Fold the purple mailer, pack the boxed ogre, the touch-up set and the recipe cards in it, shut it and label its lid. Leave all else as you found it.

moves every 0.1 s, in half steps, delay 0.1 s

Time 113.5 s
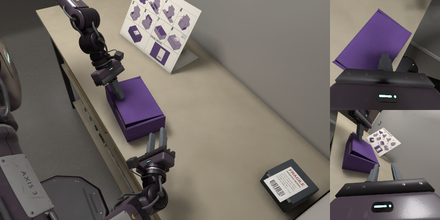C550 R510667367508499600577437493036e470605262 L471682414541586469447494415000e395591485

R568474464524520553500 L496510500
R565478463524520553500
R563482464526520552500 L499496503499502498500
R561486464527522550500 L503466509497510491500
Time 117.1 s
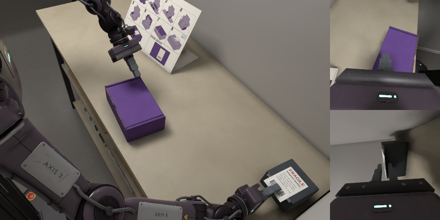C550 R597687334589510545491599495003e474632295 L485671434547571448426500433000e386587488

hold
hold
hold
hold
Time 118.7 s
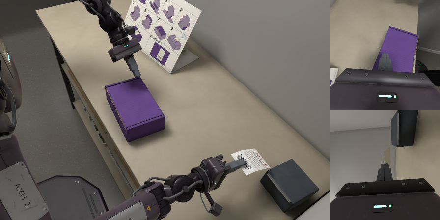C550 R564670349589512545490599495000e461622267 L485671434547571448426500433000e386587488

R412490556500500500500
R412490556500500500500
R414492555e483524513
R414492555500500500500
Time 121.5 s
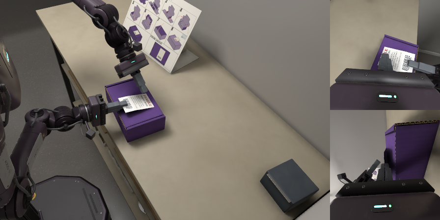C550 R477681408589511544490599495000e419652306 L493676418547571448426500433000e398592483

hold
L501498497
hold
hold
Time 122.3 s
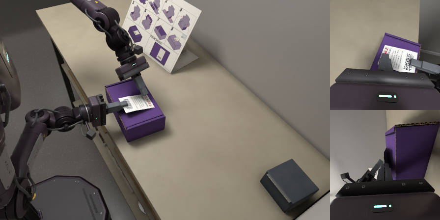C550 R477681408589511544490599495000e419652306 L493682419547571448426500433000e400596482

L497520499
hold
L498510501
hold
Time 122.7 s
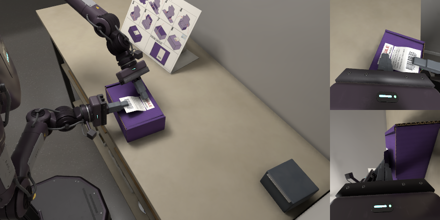C550 R477681408589511544490599495012e419652306 L493684418548570447426500433000e400597481

hold
hold
R499500498
R496500495
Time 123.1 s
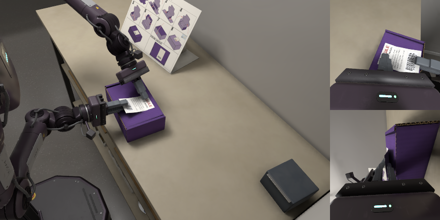C550 R477681407589511544490599495013e419652306 L493684418548570447426500433000e400597481

R483500489
R467498480e475494484
R444498470e452488475
R433498463e436482471
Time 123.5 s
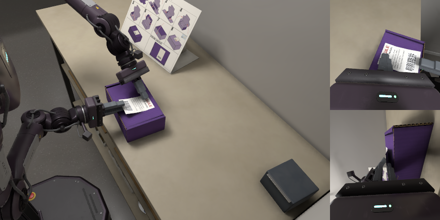C550 R472681405589511545490599495013e413650303 L493684418548570447426500433000e400597481

R455500476e452486480
R486498492
hold
hold
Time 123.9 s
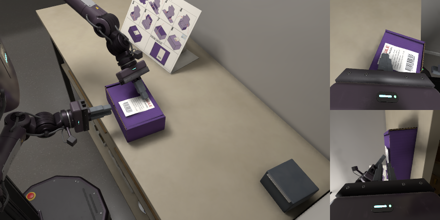C550 R464681401589511545490599495013e407649300 L493684418548570447426500433000e400597481

hold
hold
R504496475 L487492494e498486505
R510490452 L471476485
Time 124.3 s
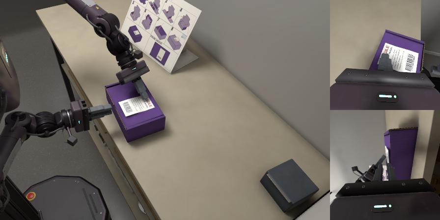C550 R464680400589511544490599495013e407649300 L493684418548570447426500433000e400597481

R510486441 L448474470
R508486442 L431490464
R506488442 L442516470
R508488448 L468534482
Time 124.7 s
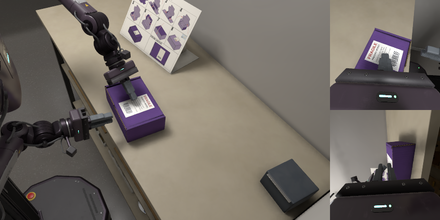C550 R466678387589511545490599495013e410645286 L480682412548571448426500433000e393595485

R508494469 L488526492
R505498490
hold
hold
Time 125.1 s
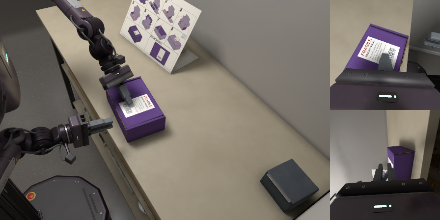C550 R467677383589511545490599495013e411643283 L479685411548570447426500433000e392597484

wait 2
R499500498
hold
R499500498
hold
R499500498
hold
R510500486 L494486502
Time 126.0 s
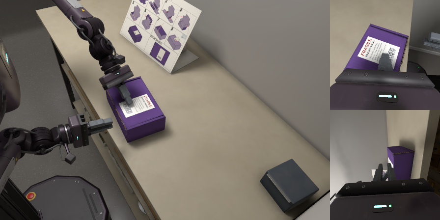C550 R467677383589511544490599495013e411644283 L479685411548570447426500433000e392597484

R527500462 L490446508e483464513
R535498446502500499540e535480457 L480418527500500500540
R538498441502500499540 L461428551502500499540
R538498441500500500540 L448442566500502500540
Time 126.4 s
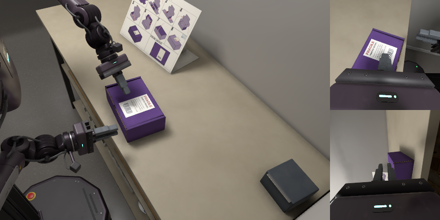C550 R474677373589510545491599496017e417640275 L474672418548571448426501433000e383589488

R537498444500500500540 L444448574500502500540
R539500445500500500529 L445450576500500500540
R541500444 L445450576500500500540
R533500456 L457462557500500500527
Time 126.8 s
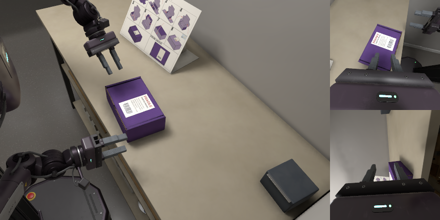C550 R483677361589511545490599495060e423633266 L463660435548571448426501433048e362582489

R515498477 L479482525
hold
hold
hold
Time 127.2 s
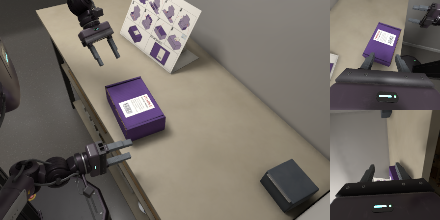C550 R485677358589511545490599495060e424631264 L460658438548571448426501433060e358581489

hold
hold
hold
hold
hold
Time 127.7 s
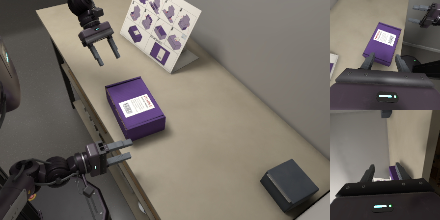C550 R485677358589511545490599495060e424631264 L460658438548571448426501433060e358581489

hold
hold
hold
hold
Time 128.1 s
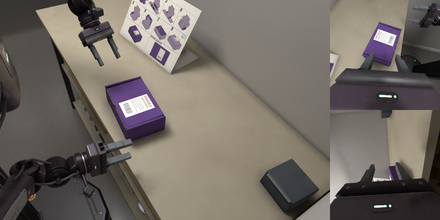C550 R485677358589511545490599495060e424631264 L460658438548571448426501433060e358581489

hold
hold
hold
hold
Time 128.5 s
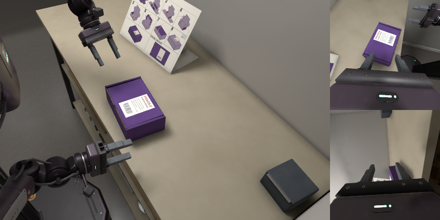C550 R485677358589511545490599495060e424631264 L460658438548571448426501433060e358581489

done
